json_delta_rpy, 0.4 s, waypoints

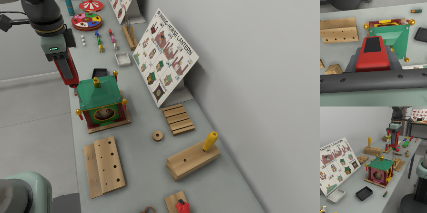R 283 -272 313, 0 0 -100, 100 0 0, 42. Base. Camera -187 -355 684, 55 -27 -79, -35 -93 8

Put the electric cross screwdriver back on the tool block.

{"arm": {"position": {"x": -22.6, "y": -25.0, "z": 13.0}, "rotation": {"roll": 0.0, "pitch": 0.0, "yaw": 0.5}, "grip": 0.29}, "base": {"forward": -0.1, "left": 0.0, "turn_left": 0.0}}
